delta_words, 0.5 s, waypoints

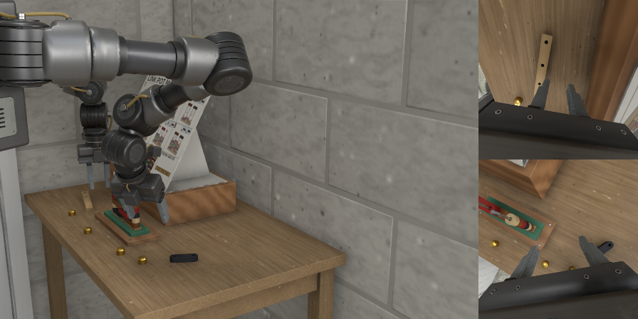R -219 499 1332, 15 89 44, 95 0 -31, 79. L -416 534 1687, 0 100 0, 94 0 33, 34. Camera 589, 0 26 96, 100 1 0

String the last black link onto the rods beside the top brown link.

R right 89 down 33 near 63 ccw 24 L left 1 up 1
